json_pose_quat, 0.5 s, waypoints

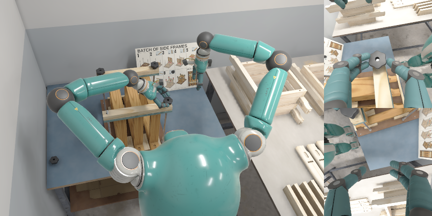R 414 -170 438, -2 -1 -100, 98 -21 -2, 54, tips 0 -36 145, 12 35 146, -12 35 146. L 380 -11 382, -2 -71 -70, -98 16 -14, 37, tips 0 28 145, 12 -25 146, -12 -28 147. Base. Camera -456 289 1360, 61 -21 -76, -25 -97 7
{"right": {"position": [0.414, -0.170, 0.438], "rotation": [0.001, -0.778, -0.629, 0.012], "gripper": 0.054, "thumb": [0.000, -0.036, 0.145], "index": [0.012, 0.035, 0.146], "middle": [-0.012, 0.035, 0.146]}, "left": {"position": [0.380, -0.011, 0.382], "rotation": [0.250, 0.577, -0.719, 0.296], "gripper": 0.037, "thumb": [0.000, 0.028, 0.145], "index": [0.012, -0.025, 0.146], "middle": [-0.012, -0.028, 0.147]}, "base": [0.000, 0.000, 0.000]}

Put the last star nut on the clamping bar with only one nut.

{"right": {"position": [0.401, -0.129, 0.448], "rotation": [0.010, -0.359, -0.933, 0.020], "thumb": [0.000, -0.036, 0.146], "middle": [-0.012, 0.036, 0.147]}, "left": {"position": [0.382, 0.017, 0.420], "rotation": [0.241, 0.590, -0.718, 0.279], "gripper": 0.053, "thumb": [0.000, 0.036, 0.145], "index": [0.012, -0.034, 0.146], "middle": [-0.012, -0.035, 0.147]}}
